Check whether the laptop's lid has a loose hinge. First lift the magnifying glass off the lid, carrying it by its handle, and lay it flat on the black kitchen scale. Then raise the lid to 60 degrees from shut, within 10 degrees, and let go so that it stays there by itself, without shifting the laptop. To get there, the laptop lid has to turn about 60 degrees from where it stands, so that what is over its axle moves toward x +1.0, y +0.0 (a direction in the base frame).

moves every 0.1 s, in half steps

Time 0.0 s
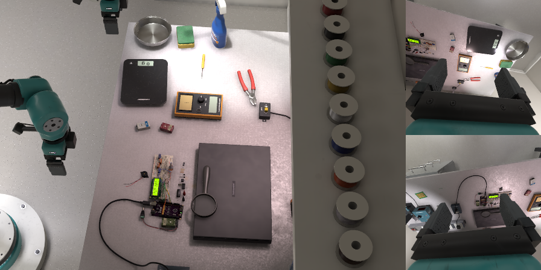C555 R417836467500600500502500600094 L443826587500600500503500600094

hold
L507506489496492502500
L519518472488478505500
L528528459483470506500
L528528457483468506500
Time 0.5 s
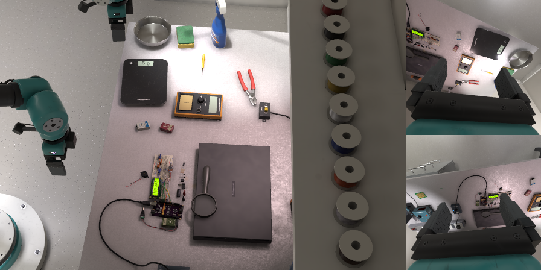C555 R417836467500600500502500600094 L448830581497599490486509599094

L528526457483468506500
L528526457483468506500
L528528459481468506500
L528528459481468506500
L530526459483468506500
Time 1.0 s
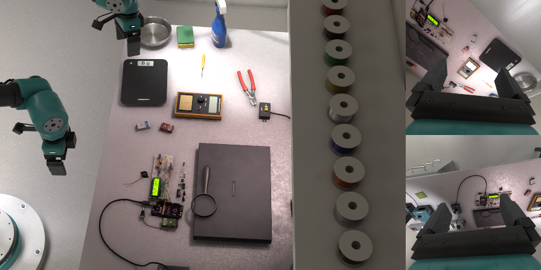C555 R417836467500600500502500600094 L455837569497596473456523587094

L530526457483470508500
L530526459483470508500
L530526459483468506500
L530526459483468506500
L530526459481468506500
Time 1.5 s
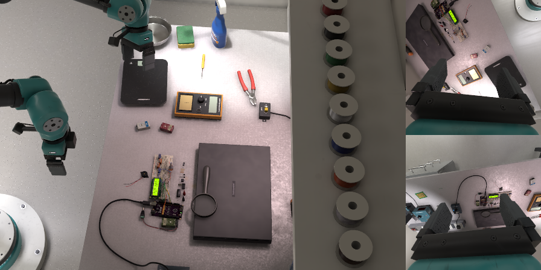C555 R417836467500600500502500600094 L464844557501590457431531565094

L530526459481468506500
L530524459483468506500
L532526458483468506500
L530526459483468506500
L530526459483468506500
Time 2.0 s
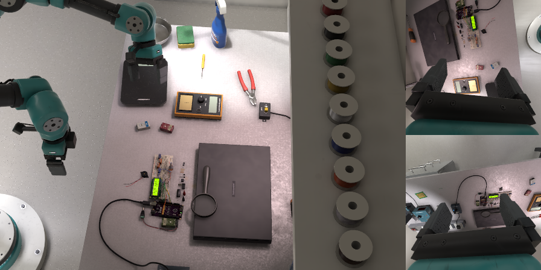C555 R417836467500600500502500600094 L472852546510582444413535536094

L530524459483468506500
L532524460481468506500
L532526460481468506500
L532526460483468506500
L530526461483468506500
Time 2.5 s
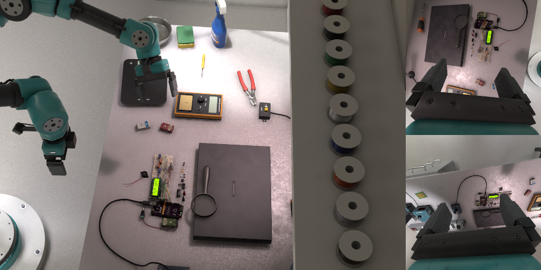C555 R417836467500600500502500600094 L480859535524573436405532502094

L532526460483468506500
L532524460483468506500
L530524461483470506500
L532524460483468506500
L532526460483468506500
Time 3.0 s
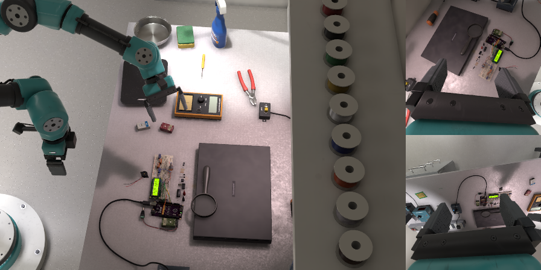C555 R417836467500600500502500600094 L489866524539565434408524469094

L530524463483468506500
L530526465483468506500
L532526462483468506500
L532528460483468506500
L534530458483468506500
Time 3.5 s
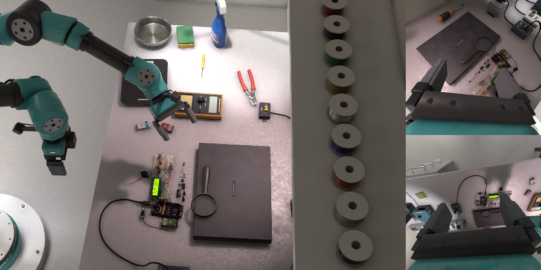C555 R417836467500600500502500600094 L498873514555557439421511440094

L538540458483470506500
L542554455485470506500
L542564455488478503500
L540570460494486501500
L533568468498494500500
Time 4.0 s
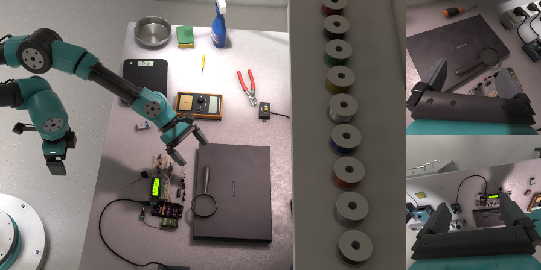C555 R417836467500600500502500600094 L509889502564553445435500424094

L524554475498498500500
L515532488
L506514495
hold
L500500500
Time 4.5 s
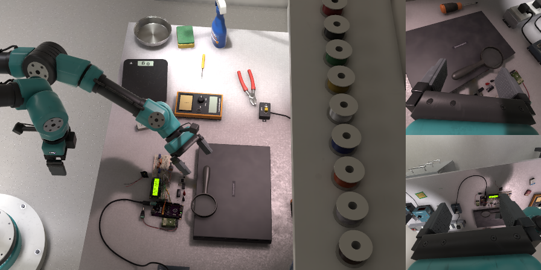C555 R417836467500600500502500600094 L511895500564553445435500424094

hold
hold
L508518497500502498500
L513540493500504498500
L517556490498506498500
L519554490496506496500
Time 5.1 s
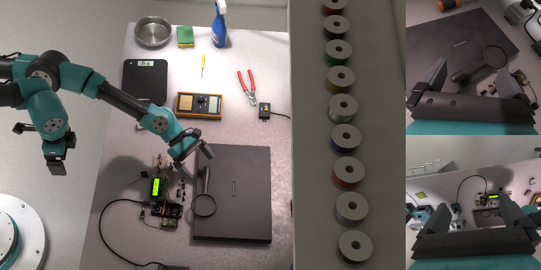C555 R417836467500600500502500600094 L514902498564552443433500426094

L517550490498504496500
L515540488
L511532491
L508522495
L504510498
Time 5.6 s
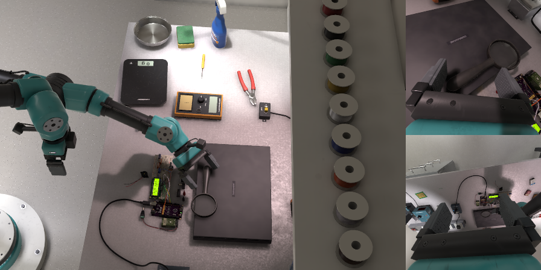C555 R417836467500600500502500600094 L517912496563550441432500427094

hold
hold
L500500500500500500460
L500500500500502500460
L500500500500502500460
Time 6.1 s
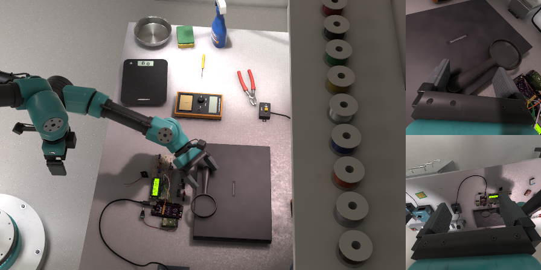C555 R417836467500600500502500600094 L517912496563550440431500427079

L500500500500500500460
L500500500500500500460
L500500500500500500460
L500502500500500500460
L500502498500500500490
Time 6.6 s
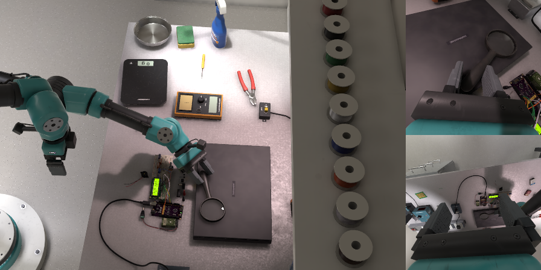C555 R417836467500600500502500600094 L517913496563550440431500427035

L500500500500500500461
L500500500
hold
hold
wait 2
L500498500
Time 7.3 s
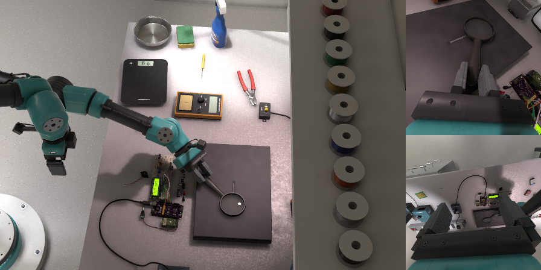C555 R417836467500600500502500600094 L517912496563550440431500427024

L498486502
L496470504
L495454507
L492452505
L494456505
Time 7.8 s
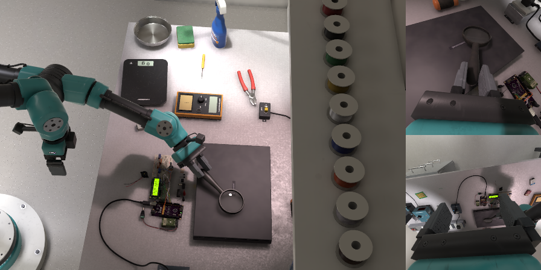C555 R417836467500600500502500600094 L516904497563550441431500427024

L496470504
L498484502
hold
hold
L500500500
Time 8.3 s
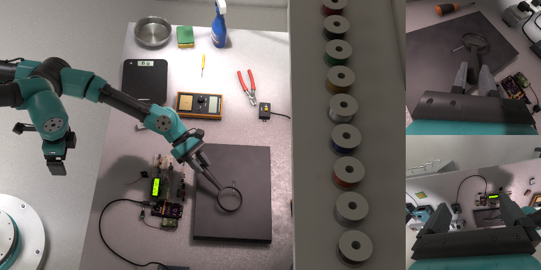C555 R417836467500600500502500600094 L516900497563550441431500427024

L498504502
L494520505
L493538507
L491548509
L489548511
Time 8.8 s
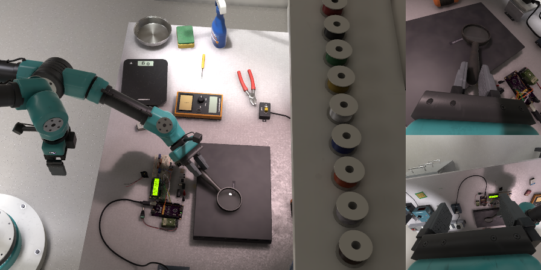C555 R417836467500600500502500600094 L514908499563550441431500427024

L493536509
L496522502500500500518
L500508500
L500504500
hold
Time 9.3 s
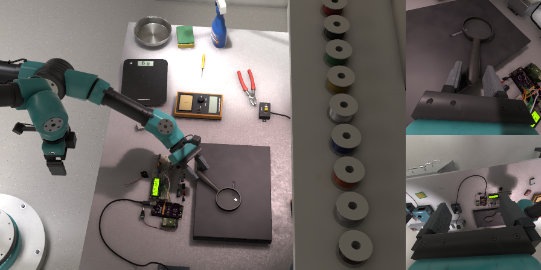C555 R417836467500600500502500600094 L513912500563550441431500427042

L500502498
L507500493
L513500487
L516500484
L517500486
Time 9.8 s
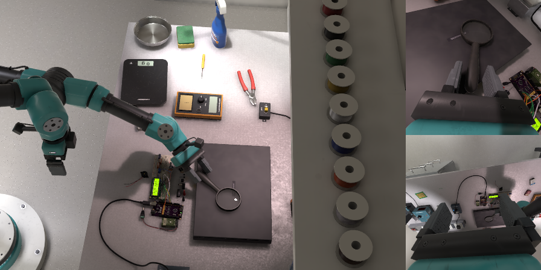C555 R417836467500600500502500600094 L516913497563550440431500428042

L509500491
hold
hold
hold
L502502500500500500496
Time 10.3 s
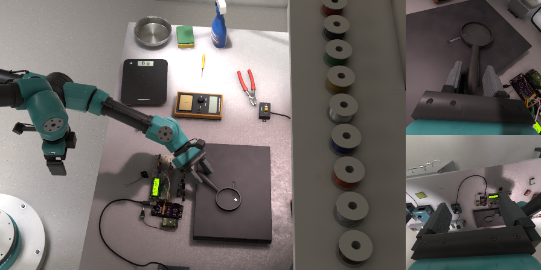C555 R417836467500600500502500600094 L517912496563550440431500427042

L502502500500500500460
L502502500500500500460
hold
L500500500
L498496500
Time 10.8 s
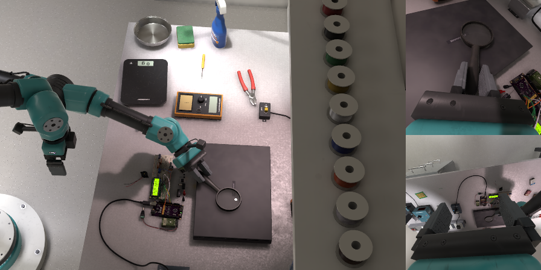C555 R417836467500600500502500600094 L517913496563550440431500427024

L496484502
L496468504
L494458505
L494456505
L496458504
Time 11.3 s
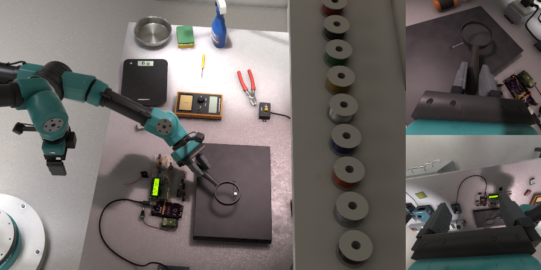C555 R417836467500600500502500600094 L516904498563550441431500427024

L496466504
L496482502
hold
L500500498
hold
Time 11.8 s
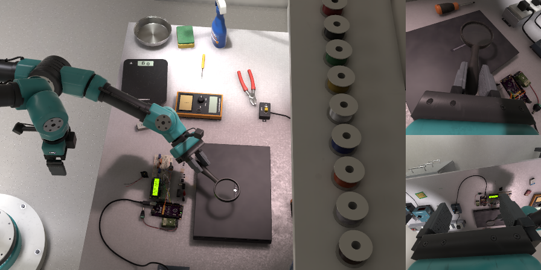C555 R417836467500600500502500600094 L515900498563550441431500427024

hold
hold
R526518499495488494497 L490488519
R550536501489474491495 L478478541
R562546501487468489500 L467468566
R564544499487470487497 L456470579
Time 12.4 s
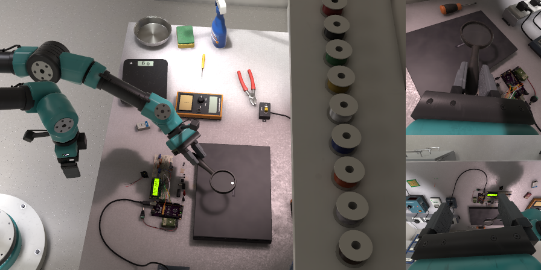C555 R426843467505600494487506599089 L511896506563550441431500427024

R566546501487468487500 L449474592498502500500
R566546501487468487497 L448486594
R564546501486468485500 L448494596
R564546501486468485497 L448498594500502500500
R566546501487468487500 L448500596500504500500
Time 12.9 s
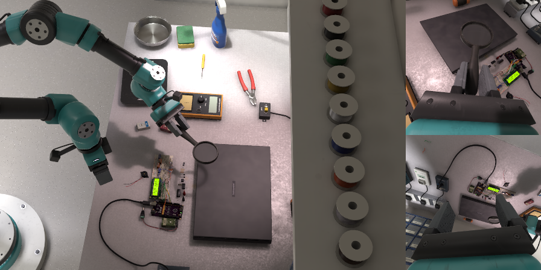C555 R444855467520597486460521589080 L497893531563550440431500428024

R566544501489468487497 L448502596
R566544501486466485500 L446500598
R564546501486466485500 L446500594500504500500
R567546503487468487500 L448500596
R567544503487468487495 L448502594
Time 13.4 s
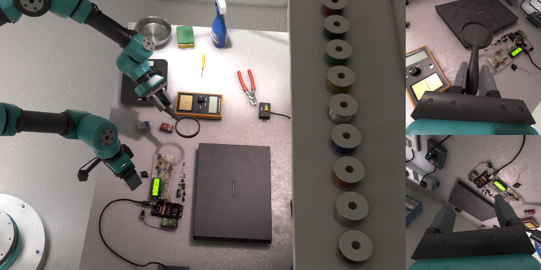C555 R461868468535592483439536570077 L482893556561550439429500430024

R566544501487468487500 L448500596498502500500
R566544501489468487497 L448500596498504500500
R565544503488468485500 L448500596
R564544501486468485497 L448502594500502500500
R565544503487468487500 L448506594
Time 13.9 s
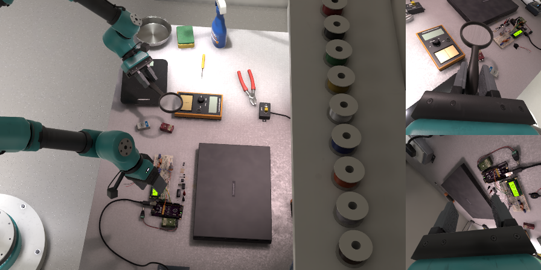C555 R479880469550585486426551544066 L468893582560550437428500431024

R567544503487468487497 L451512590500502500500
R567546503486466485500 L454524583500502500500
R567548503487468487500 L458542575
R569556503489470487500 L465556566
R569562503491474489497 L471560553
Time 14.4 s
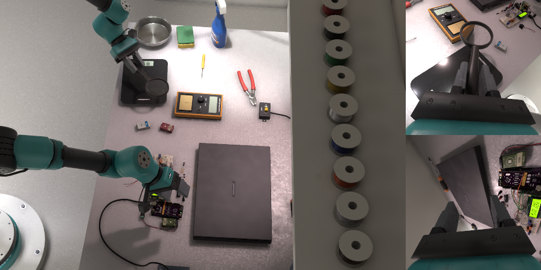C555 R497893470563578493424563514063 L456901604559550437427500432024

R562566501493480491500 L478554539
R553562502495486492500 L485540528
R540556500 L493522513
R528544499 L498506504
R516524498
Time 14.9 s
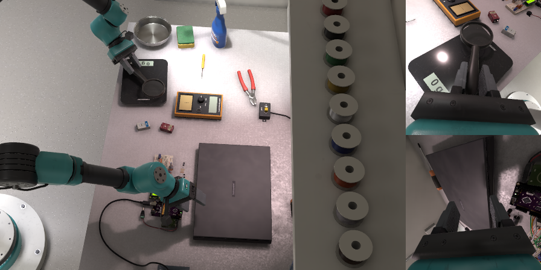C555 R509909471567574497426567504060 L452911610559550437427500432024

R506508499
hold
hold
L498510502
L497520506
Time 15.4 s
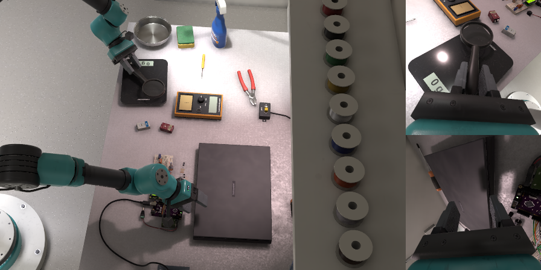C555 R510910470567574497426567504060 L452911610559550437427500432024

L497524506
L499522506
L500516504
L500510502500500500520
hold
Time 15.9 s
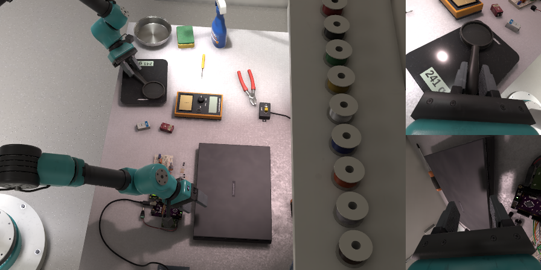C555 R510910470567574497426567504060 L452916612559550436427500432025

hold
hold
hold
hold
hold
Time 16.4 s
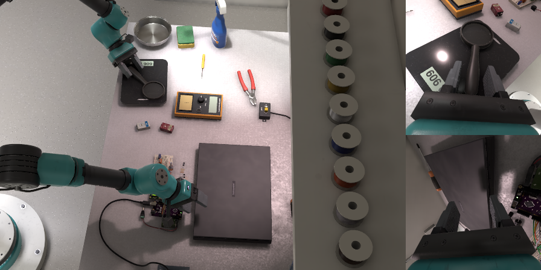C555 R510910471567574497426567504060 L452916612559550436427500432044

hold
R506512501 L492486505
R510524503 L487466511500500500515
R512530503 L482444520
R514522501498498500500 L476434525500500500532
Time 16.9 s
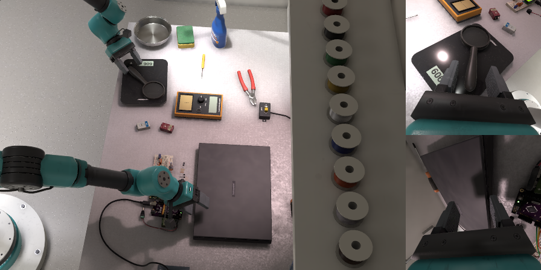C555 R512914471567574497426567504060 L449909614559550436427500432059

R514514503 L473428529
R514504501500500500500 L475430529500502500526
R512498501 L478440522
R510492499 L486458516
R510484499 L493476509
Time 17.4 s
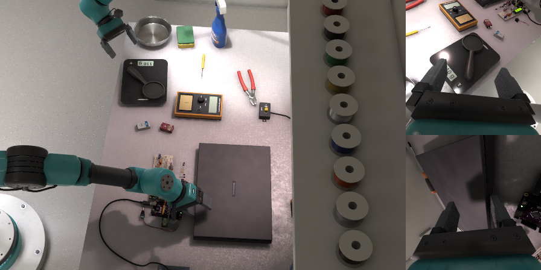C555 R513916471566575497425566503062 L443894620559550436427500432093

R510476499
R508468499 L500500500
R508466499
R508464499
R508468501
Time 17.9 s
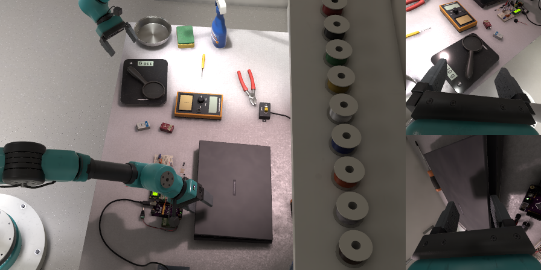C555 R514909471566575497425566503062 L443892621559550436426500432093

R508478501
hold
R506492499
hold
R506494499
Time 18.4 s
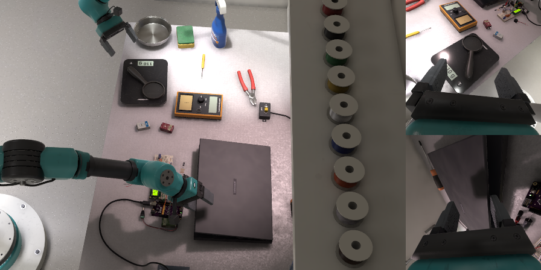C555 R514907471566575497425566503062 L443892621559550436426500432093

R500500500
R496508500
R502514500
R510518499
R512510501
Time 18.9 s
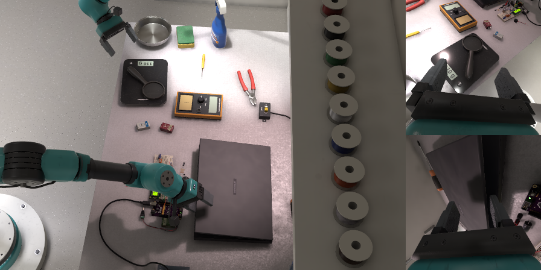C555 R515910471567574497426567503060 L443892621559550436426500432093

R510498501
R508480499499500494500
R508464497499502488500
R510448497500504482500
R512438497500504478500
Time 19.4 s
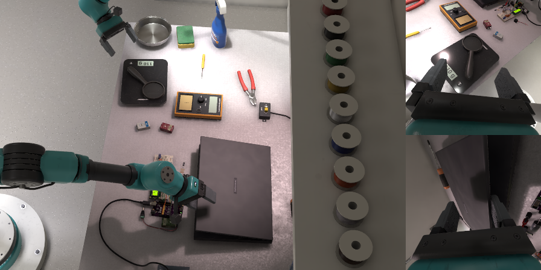C555 R517904471572569496431572504062 L443892621559550436426500432093

R516430496497504474500
R522424496499504472500
R526420497499504470500
R530420497497504468500
R534422496496504466500
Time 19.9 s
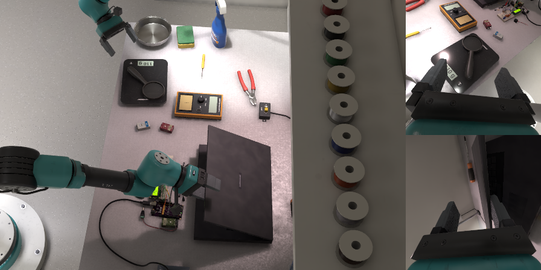C555 R522885471587549491451587504061 L443892621559550436426500432093

R536428496498504466500
R538436498497506468500
R538442498497506470500
R536452498497504472500
R536458498497502474500
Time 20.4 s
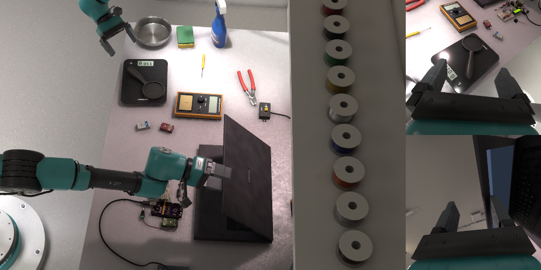C555 R531870470596526487474596503062 L443892621559550436426500432093

R530468499498502480500
R524476497498502484500
R518482498499502488500
R512488499499502492500
R506494499
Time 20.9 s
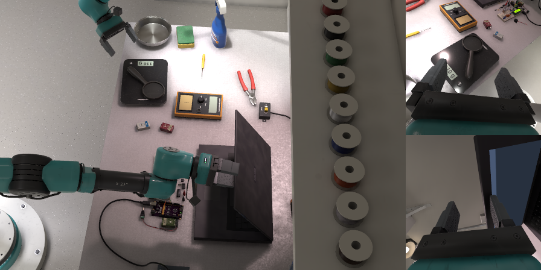C555 R538863470598512485488599502061 L443892621559550436426500432093

hold
hold
R482504502500502500500
R460508506500502504513
R441506510503502514500
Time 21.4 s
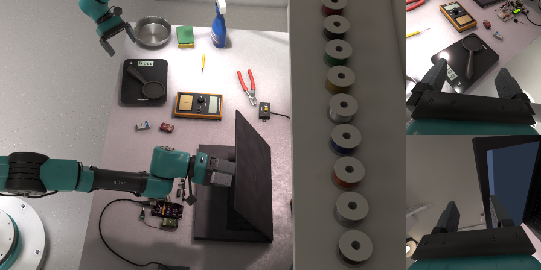C555 R534864470598512484488599502063 L443892621559550436426500432093

R429506514505502524524
R427502512505504530500
R427504512506502534514
R437504511505502532500
R447504510505502526500
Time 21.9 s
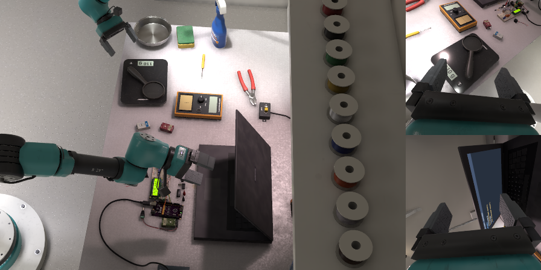C555 R515864473591537483464593507094 L443892621559549436426500432093

R467504508504502518500
R486502501
hold
hold
hold
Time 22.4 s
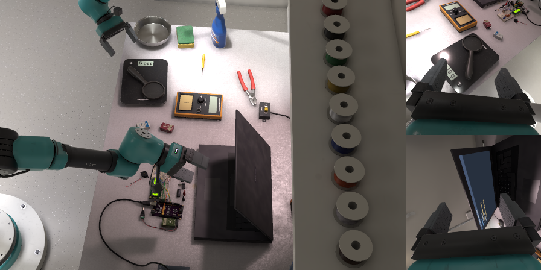C555 R511864474588544483457590509094 L443892621559550436426500432093

R500500500
hold
hold
hold
hold
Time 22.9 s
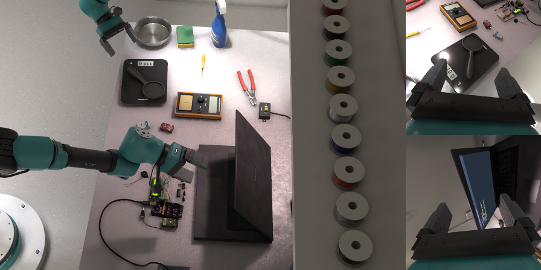C555 R511864474588544483457590509094 L443892621559550436426500432093

done
